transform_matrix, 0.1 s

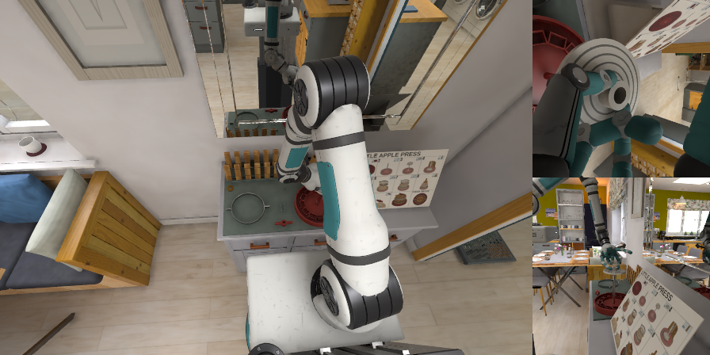R 493 -115 240, 20 -74 -64, -87 -43 23, 90, tips 0 -21 147, 110 -36 130, 69 94 130, -11 18 147, 20 7 93. Base. Camera 13 181 1017, 55 -5 -83, -9 -100 0
matrix: 0.451 -0.870 0.199 0.493 -0.510 -0.434 -0.743 -0.115 0.732 0.234 -0.640 0.240; gripper: 0.090; thumb: 0.000 -0.021 0.147; index: 0.110 -0.036 0.130; middle: 0.069 0.094 0.130; ring: -0.011 0.018 0.147; little: 0.020 0.007 0.093
base: 0.000 0.000 0.000

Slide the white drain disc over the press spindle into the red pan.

matrix: 0.445 -0.872 0.205 0.493 -0.516 -0.436 -0.738 -0.114 0.733 0.223 -0.643 0.239; gripper: 0.075; thumb: 0.000 -0.013 0.144; index: 0.112 -0.037 0.130; middle: 0.069 0.095 0.130; ring: -0.006 0.007 0.141
